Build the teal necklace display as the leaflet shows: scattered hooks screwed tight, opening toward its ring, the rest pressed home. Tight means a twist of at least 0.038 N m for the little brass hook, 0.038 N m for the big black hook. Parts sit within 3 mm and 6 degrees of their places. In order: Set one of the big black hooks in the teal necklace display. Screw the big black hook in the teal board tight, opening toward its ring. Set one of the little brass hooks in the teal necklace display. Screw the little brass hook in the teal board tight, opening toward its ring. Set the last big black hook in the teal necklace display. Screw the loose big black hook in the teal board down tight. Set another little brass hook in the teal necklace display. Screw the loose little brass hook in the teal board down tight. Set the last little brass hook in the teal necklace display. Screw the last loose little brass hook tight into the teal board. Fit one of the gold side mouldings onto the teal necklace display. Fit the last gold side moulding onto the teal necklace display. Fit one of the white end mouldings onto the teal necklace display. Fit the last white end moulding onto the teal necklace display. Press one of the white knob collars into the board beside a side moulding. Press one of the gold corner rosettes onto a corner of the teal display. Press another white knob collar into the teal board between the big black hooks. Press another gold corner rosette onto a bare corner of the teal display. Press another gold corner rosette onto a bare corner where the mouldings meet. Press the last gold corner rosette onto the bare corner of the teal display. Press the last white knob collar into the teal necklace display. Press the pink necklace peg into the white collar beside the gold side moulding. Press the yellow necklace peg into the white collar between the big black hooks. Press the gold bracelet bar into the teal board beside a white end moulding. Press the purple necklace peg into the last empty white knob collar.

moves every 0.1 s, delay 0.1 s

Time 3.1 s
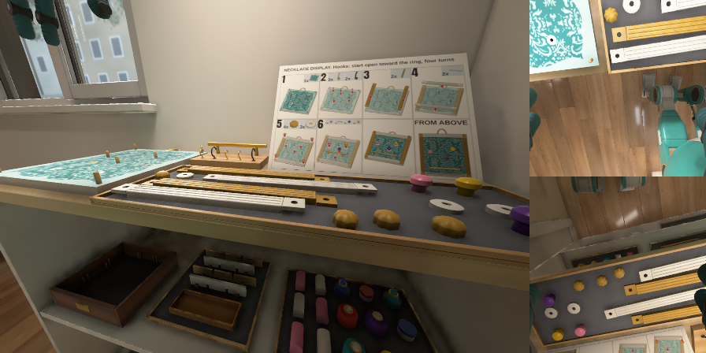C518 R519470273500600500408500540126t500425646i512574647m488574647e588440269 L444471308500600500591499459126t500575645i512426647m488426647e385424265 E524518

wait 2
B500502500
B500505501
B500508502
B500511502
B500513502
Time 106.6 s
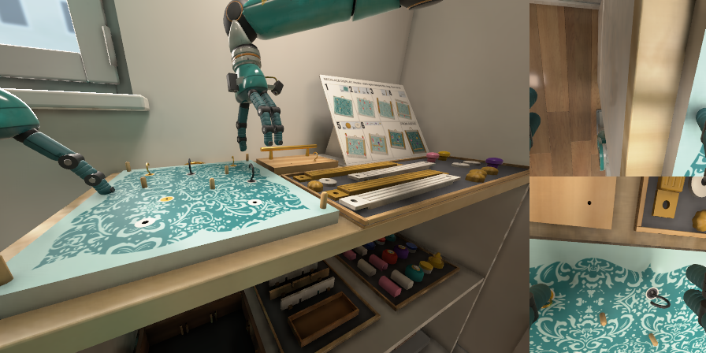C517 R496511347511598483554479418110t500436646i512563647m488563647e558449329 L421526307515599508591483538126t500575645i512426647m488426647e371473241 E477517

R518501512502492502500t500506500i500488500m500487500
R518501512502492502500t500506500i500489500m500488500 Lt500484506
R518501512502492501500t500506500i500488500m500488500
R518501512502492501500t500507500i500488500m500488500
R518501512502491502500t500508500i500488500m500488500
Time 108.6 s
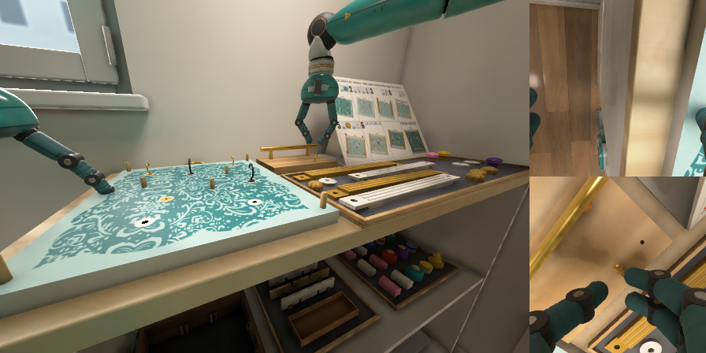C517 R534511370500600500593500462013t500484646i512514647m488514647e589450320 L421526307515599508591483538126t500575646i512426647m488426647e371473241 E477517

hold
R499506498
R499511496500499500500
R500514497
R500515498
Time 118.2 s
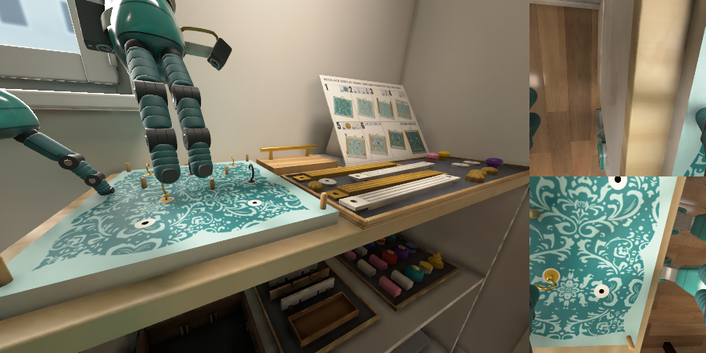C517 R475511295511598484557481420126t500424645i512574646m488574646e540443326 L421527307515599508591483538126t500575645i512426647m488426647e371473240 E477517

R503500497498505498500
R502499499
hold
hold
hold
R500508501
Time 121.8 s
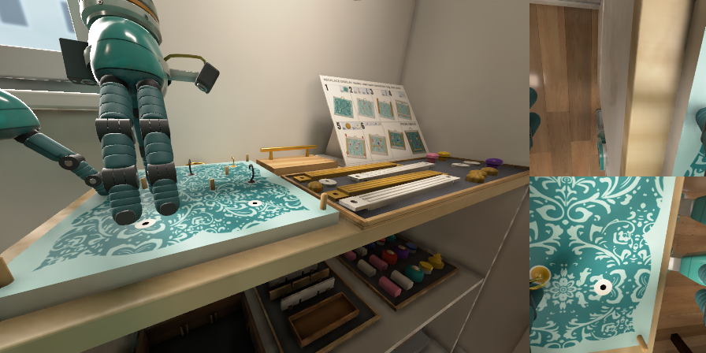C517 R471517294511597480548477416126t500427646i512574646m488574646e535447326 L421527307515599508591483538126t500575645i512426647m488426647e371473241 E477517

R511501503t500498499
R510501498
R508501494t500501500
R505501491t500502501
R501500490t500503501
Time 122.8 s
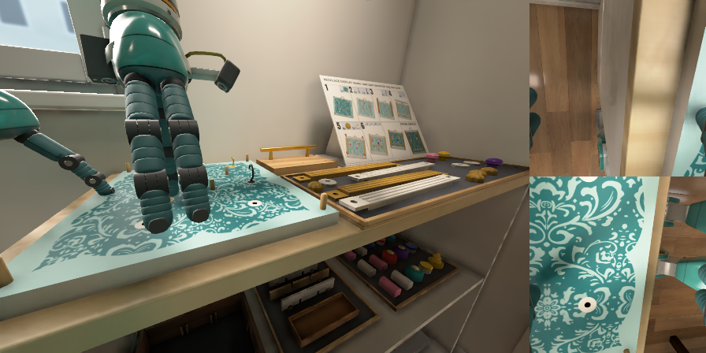C517 R477517291511597480548477415126t500425646i512574646m488574646e540447327 L421527307515599508591483538126t500575645i512426647m488426647e371473240 E477517

R488501497 Lt500484506
R488501501t500499500
R490501506t500498499
R493501510
R497501513t500497498
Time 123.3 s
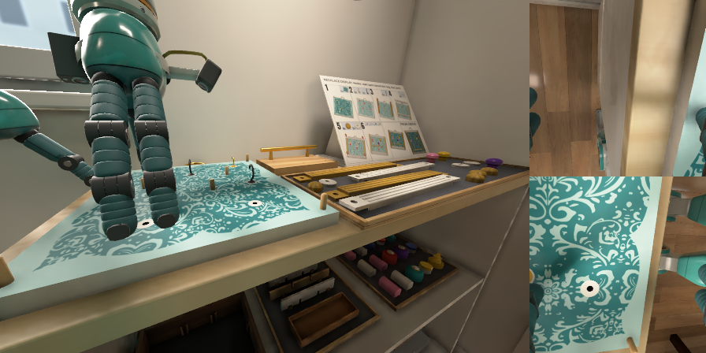C517 R471518290511597480548477416126t500427647i512574646m488574646e535447326 L421527307515599508591483538126t500576646i512426647m488426647e371473241 E477517

R501501513t500496498
R506501511t500496498
R509501508t500497499
R511501503 Lt500484505
R511501499
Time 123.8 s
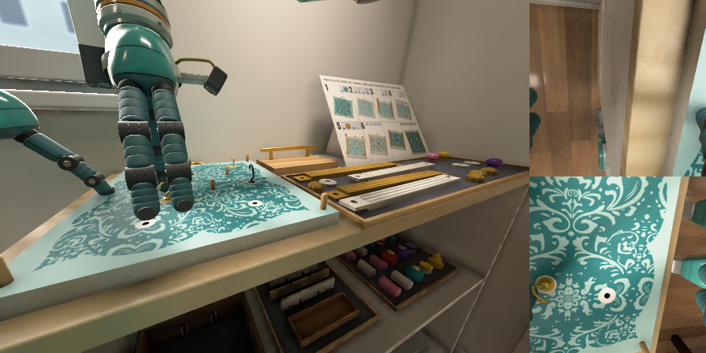C517 R473518295511597480549477416126t500423645i512574646m488574646e538448327 L421527307515599508591483538126t500575646i512426647m488426647e371473240 E477517

R508501494
R505501491t500503501
R500501489t500504502
R495501490
R491501493t500503502e490495497
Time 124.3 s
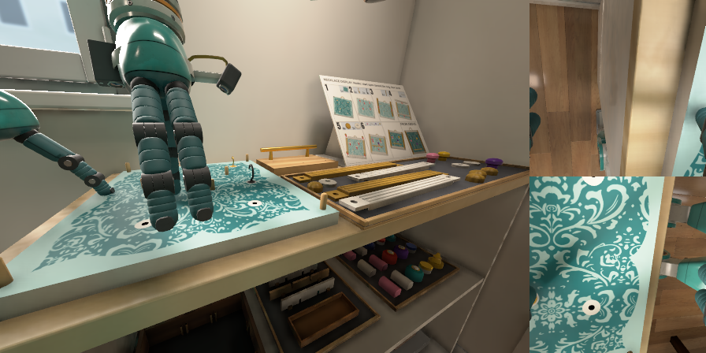C517 R477518291511597480548477415126t500423644i512574646m488574646e540448327 L421527307515599508591483538126t500575646i512426647m488426647e371473240 E477517

R488500497t500502501e488498497
R488500502e490501498
R490501507 Lt500485505
R493501510
R496501512t500498499
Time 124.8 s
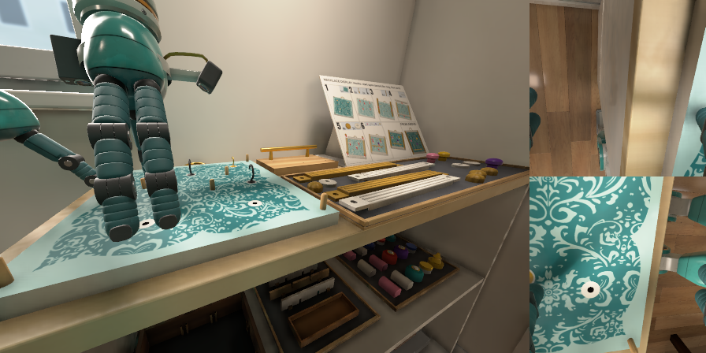C517 R472518290511597480548477416126t500428647i512574646m488574646e535447326 L421527307515599508591483538126t500575646i512426647m488426647e371473241 E477517

R501501512t500496498
R506501512
R509501508t500496498
R511501503
R511501498
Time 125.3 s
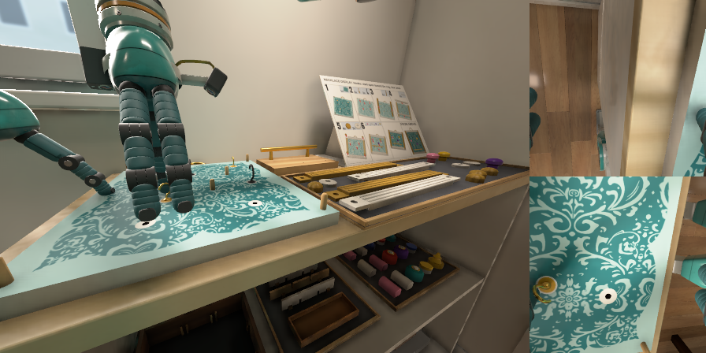C517 R473518295511597480549477416126t500424645i512574646m488574646e538448327 L421527307515599508591483538126t500576645i512426647m488426647e371473240 E477517

R509501494
R506501491t500502501
R502500490
R498500493t500503501
R495500496t500503501
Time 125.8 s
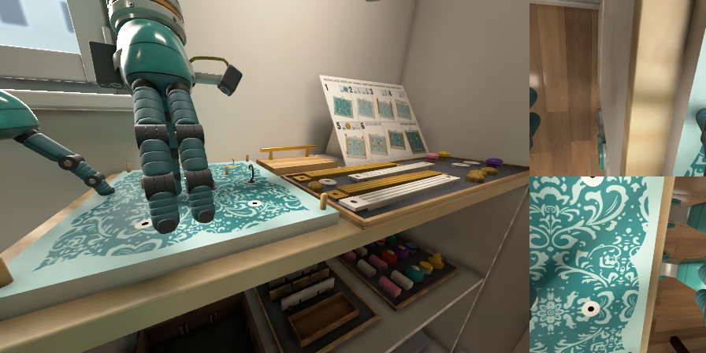C517 R477518292511597480548477415126t500422644i512574646m488574646e540447327 L421527307515599508591483538126t500576645i512426647m488426647e371473240 E477517

R494500499t500503501
R493500500t500502501
R493500500
R493500499t500499500
Rt500497499
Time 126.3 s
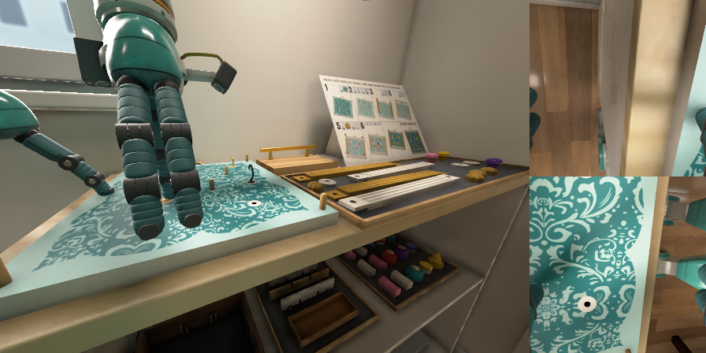C517 R476518290512597480547477415126t500428647i512574646m488574646e538447327 L421527307515599508591483538126t500575645i512426647m488426647e371473240 E477517

Rt500496499
Rt500495498
hold
R496500501t500494498
R501500503
R505498506t500493497
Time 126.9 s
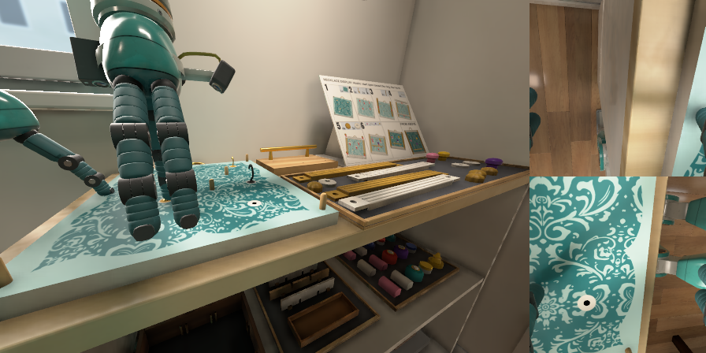C517 R476518290512597480546477415126t500428647i512574646m488574646e538447327 L421527307515599508591483538126t500575645i512426647m488426647e371473240 E477517

R504492509
R500487508t500498499
R497487507t500502501
R497490507t500503501
R498495505t500503501
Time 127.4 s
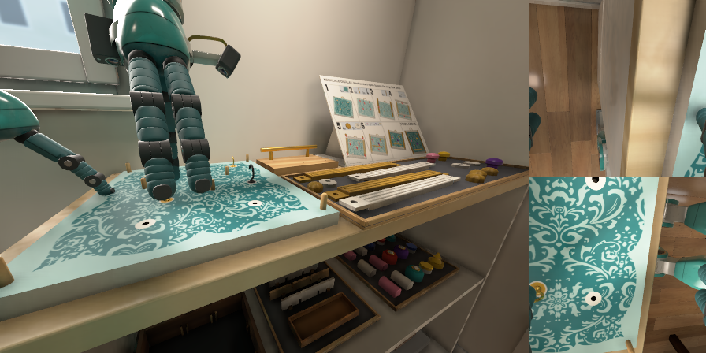C517 R476513293511597480548477416126t500423645i512574646m488574646e541445327 L421527307515599508591483538126t500576645i512426647m488426647e371473240 E477517

Lt500484505
hold
hold
R505498505501500500500t500509500i500491500m500491500 L499507499
R512495511t500512500i500487500m500487500 L499498498
R522493519502501501500t500511500i500488500m500488500 L497486493
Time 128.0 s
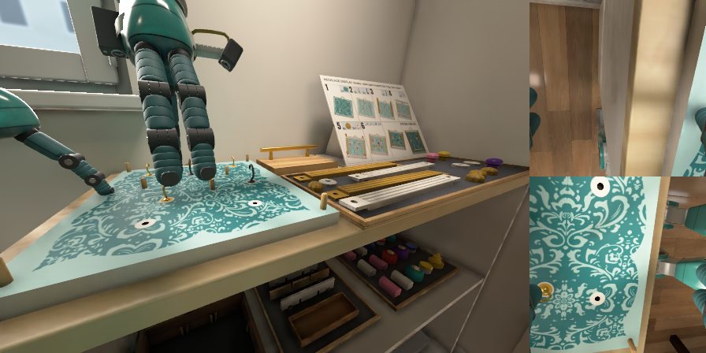C517 R478511295511598481548478415123t500429646i512569647m488569647e542444327 L422526307514599507591484538126t500574646i512426647m488426647e371473241 E477517

R531494525502502502500t500509500i500489500m500489500e540494500 L493477486496500506500
R536496529503502502500t500507500i500488500m500488500 L487472476497500505500t500501500
R539498531503502501500t500506500i500488500m500488500 L481472466498500504500t500511497
R540500531503502501500t500506500i500489500m500489500 L477473460498500504500t500513496
R540501531503501501500t500507500i500488500m500488500 L477474459498500504500t500510496
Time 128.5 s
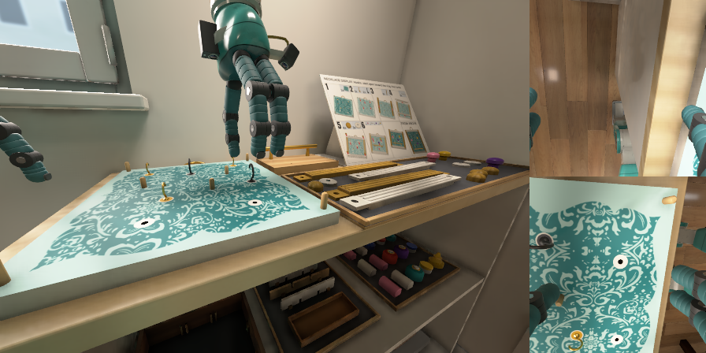C517 R494508308507599484546483413094t500442646i512552647m488552647e564442326 L416514296507600503592492539122t500565649i512426647m488426647e368465234 E477517

R540501532503501501500t500507500i500488500m500488500 L477476459497500503500
R539500532503502501500t500508500i500488500m500488500e540500486 L476478458497500503500
R539500532504502501500t500509500i500488500m500488500e537499484 L475480458498500503500
R540500531504502501500t500509500i500488500m500488500 L475482457498500503500t500501500
R540501531503502500500t500509500i500488500m500488500 L475484456497500503500
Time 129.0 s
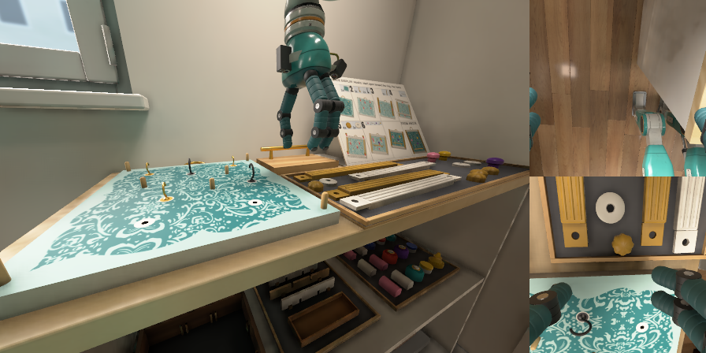C517 R518508327504600491544490411064t500454646i512534647m488534647e587443319 L401500271500600500592500539126t500574645i512426647m488426647e364453209 E477517

R539502532503502500500t500509500i500495500m500495500 L475486456497500503500
R539505532504502501500t500512500i500495500m500495500 L475488457497500503500
R538509530504502501500t500512500 L477489460498500502500
R536514528504501501500i500499500m500499500 L482492470498500502500e517487465
R531517525503501501500t500505499i500494499m500494499 L488495480e511495479
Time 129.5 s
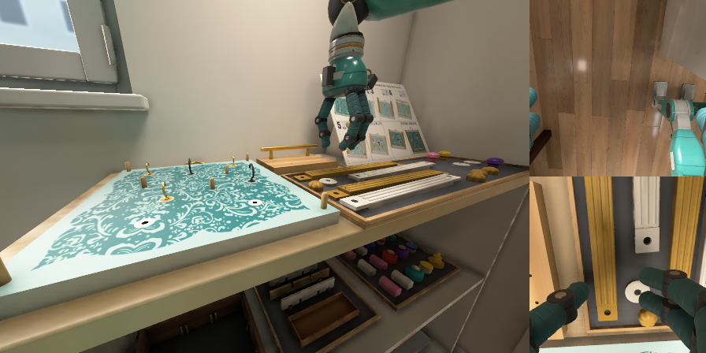C517 R537510343502600496541496409041t500467646i512525647m488525647e602446310 L388494250495600497592505539126t500575645i512426647m488426647e373440180 E477517

R522516519502501501500t500504500i500499500m500499500 L494498491
R514512512502501500500t500507498i500495499m500495499
R507506506t500503500i500502500m500501500
R502502501t500501500
hold
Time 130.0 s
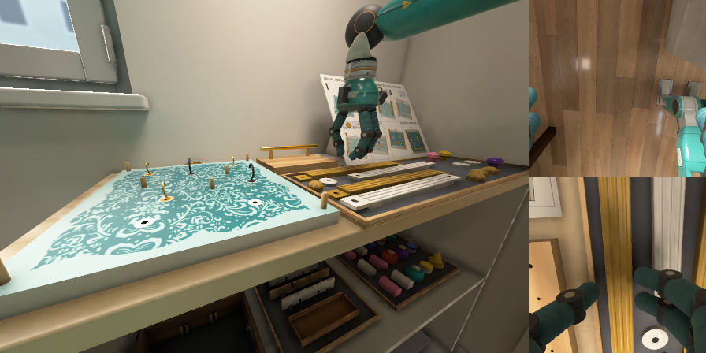C517 R548517352500600500539500408029t500476645i512522646m488522646e607448306 L385493245494600496592507539126t500575645i512426647m488426647e376438174 E477517

hold
Rm500501500
hold
hold
R500500499
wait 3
R499503502t500494500i500506500m500506500
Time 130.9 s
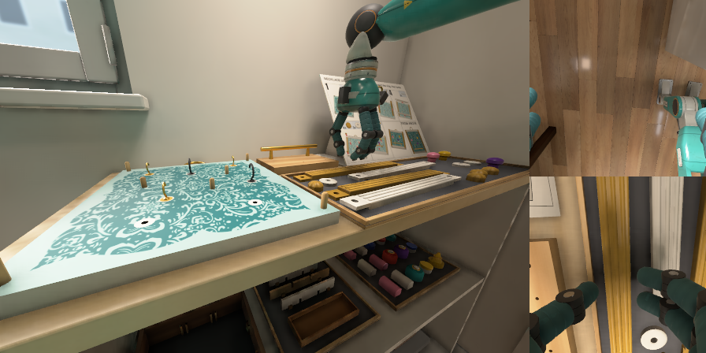C517 R549517351500600500539500408032t500475646i512524646m488524646e607448306 L385493245494600496592507539126t500575645i512426647m488426647e376438174 E477517

R498506505
R498508505
R498509503500500501500m500503500
R499509502t500499500
R500509501
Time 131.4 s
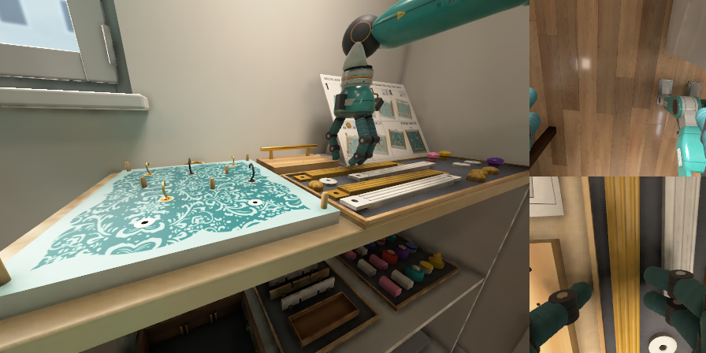C517 R548520353500600500539500408043t500470646i512530646m488529646e606449307 L385493245494600496592507539126t500575645i512426647m488426647e376438174 E477517

R500508500
R500508500
hold
R500502499t500504500i500496500m500496500
R501500497t500505500i500495500m500495500
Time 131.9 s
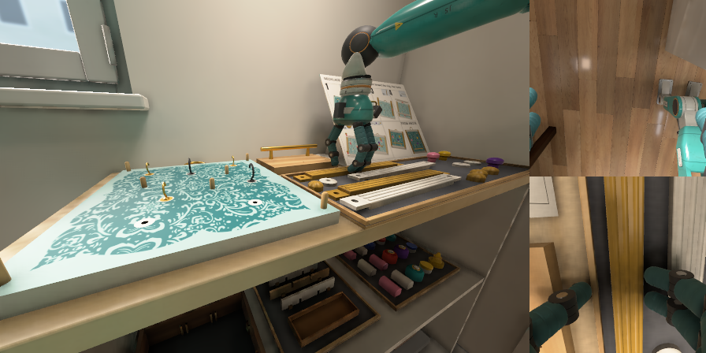C517 R548524353500600500539500408044t500469646i512530646m488530646e606450308 L385493245494600496592507539126t500575645i512426647m488426647e376438174 E477517

R502500494t500505500
R503500493t500502500i500499500m500499500
R504500493t500509498i500494499m500494499
R503500493t500504499i500498500m500498500
R502500494t500509497i500493498m500493498
